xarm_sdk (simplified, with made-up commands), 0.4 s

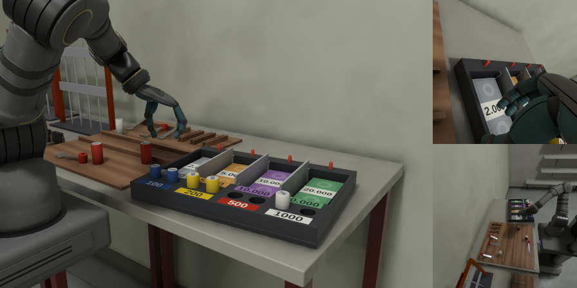R 371 -56 93, 1 -1 -100, 63 -77 1, 37, tips 13 15 104, 18 64 106, 3 64 105. Base. Camera -234 -670 324, 76 59 -29, 61 -79 -1
arm.set_servo_cartesian([370.9, -56.1, 92.8, 179.3, 0.0, 39.4])
arm.set_gripper_position(389)
arm.move_thumb(12.8, 14.8, 104.2)
arm.move_index(17.9, 64.2, 105.6)
arm.move_middle(3.2, 64.4, 105.2)
base.move(0.0, 0.0, 0.0)

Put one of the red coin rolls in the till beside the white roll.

arm.set_servo_cartesian([387.3, 28.8, 74.9, 179.5, 0.1, 36.1])
arm.set_gripper_position(388)
arm.move_thumb(12.9, 14.5, 104.2)
arm.move_index(17.9, 63.8, 104.7)
arm.move_middle(3.2, 64.5, 105.2)
base.move(-0.1, -0.1, 0.0)
